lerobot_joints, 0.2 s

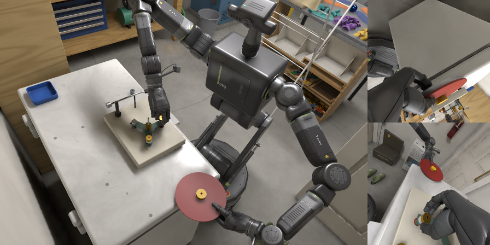R joints 149 46 -145 128 -58 25 167, 383 -126 947, 0 0 -100, 42 91 0, 24, tips 15 27 125, 24 66 126, 7 67 126, -10 40 66, -22 39 60. L joints 57 62 -66 76 146 -71 81, 491 254 856, 4 -97 24, -1 24 97, 10, tips 15 -35 124, 23 -60 125, 6 -60 125, -10 -43 56, -22 -41 51. Torso joints 223. Base. Camera 914 362 1756, -54 -38 -75, -67 74 10
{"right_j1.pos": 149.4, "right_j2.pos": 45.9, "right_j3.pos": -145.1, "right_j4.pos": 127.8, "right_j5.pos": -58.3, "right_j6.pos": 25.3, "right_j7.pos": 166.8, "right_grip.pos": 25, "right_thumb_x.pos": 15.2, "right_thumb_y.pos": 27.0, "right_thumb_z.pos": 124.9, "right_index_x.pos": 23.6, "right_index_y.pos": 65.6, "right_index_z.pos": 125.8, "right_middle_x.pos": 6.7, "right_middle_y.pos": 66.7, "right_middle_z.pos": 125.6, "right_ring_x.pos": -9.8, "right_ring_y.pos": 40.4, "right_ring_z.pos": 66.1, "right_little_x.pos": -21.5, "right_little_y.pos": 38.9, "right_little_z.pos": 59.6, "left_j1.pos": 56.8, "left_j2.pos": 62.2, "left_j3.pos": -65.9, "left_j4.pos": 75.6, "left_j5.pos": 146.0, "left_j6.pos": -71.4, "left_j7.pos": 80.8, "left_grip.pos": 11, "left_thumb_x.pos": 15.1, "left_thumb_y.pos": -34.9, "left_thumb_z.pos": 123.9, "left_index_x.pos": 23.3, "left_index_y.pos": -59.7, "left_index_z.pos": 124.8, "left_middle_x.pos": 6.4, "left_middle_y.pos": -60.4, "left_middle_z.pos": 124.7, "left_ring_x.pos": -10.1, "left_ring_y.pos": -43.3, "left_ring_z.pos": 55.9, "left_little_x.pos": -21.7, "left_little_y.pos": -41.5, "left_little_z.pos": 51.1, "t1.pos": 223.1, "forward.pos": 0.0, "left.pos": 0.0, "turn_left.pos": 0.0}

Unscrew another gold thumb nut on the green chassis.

{"right_j1.pos": 139.4, "right_j2.pos": 50.7, "right_j3.pos": -133.8, "right_j4.pos": 122.6, "right_j5.pos": -50.8, "right_j6.pos": 37.0, "right_j7.pos": 146.6, "right_grip.pos": 4, "right_thumb_x.pos": 14.8, "right_thumb_y.pos": 30.7, "right_thumb_z.pos": 124.9, "right_index_x.pos": 23.6, "right_index_y.pos": 59.0, "right_index_z.pos": 125.8, "right_middle_x.pos": 6.7, "right_middle_y.pos": 60.6, "right_middle_z.pos": 125.6, "right_ring_x.pos": -9.8, "right_ring_y.pos": 40.4, "right_ring_z.pos": 65.9, "right_little_x.pos": -21.2, "right_little_y.pos": 39.4, "right_little_z.pos": 59.2, "left_j1.pos": 56.6, "left_j2.pos": 62.1, "left_j3.pos": -65.7, "left_j4.pos": 75.5, "left_j5.pos": 146.5, "left_j6.pos": -71.5, "left_j7.pos": 80.4, "left_grip.pos": 0, "left_thumb_x.pos": 21.9, "left_thumb_y.pos": -79.9, "left_thumb_z.pos": 95.9, "left_index_x.pos": 18.3, "left_index_y.pos": -29.7, "left_index_z.pos": 107.9, "left_middle_x.pos": 4.3, "left_middle_y.pos": -34.4, "left_middle_z.pos": 108.7, "left_ring_x.pos": -10.2, "left_ring_y.pos": -43.6, "left_ring_z.pos": 55.6, "left_little_x.pos": -21.1, "left_little_y.pos": -40.7, "left_little_z.pos": 51.7, "t1.pos": 223.3, "forward.pos": 0.0, "left.pos": 0.0, "turn_left.pos": 0.0}
